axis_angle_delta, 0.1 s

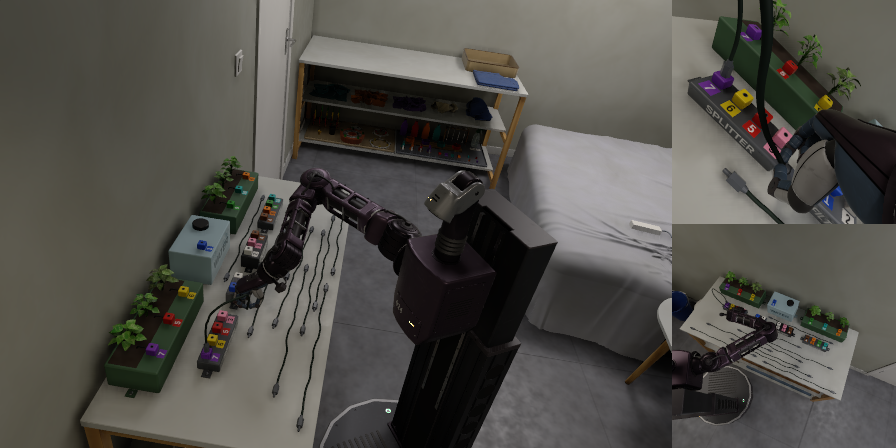R 452 -260 77, 2 6 -100, 93 -37 0, 0, tips 15 28 90, 16 42 91, 6 38 53, -8 36 47, -18 35 43. Base. Camera 729 711 1075, -39 -73 -57, -91 39 12

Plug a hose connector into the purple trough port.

position: 0.1 0.1 1.2; rotation: 0.94 -0.26 -0.23 2.2; thumb: 0.2 1.7 -1.0; index: 0.4 -1.5 -1.2; middle: 0.0 0.0 0.0; ring: 0.0 0.0 0.0; little: 0.0 0.0 0.0
base: 0.0 0.0 0.0
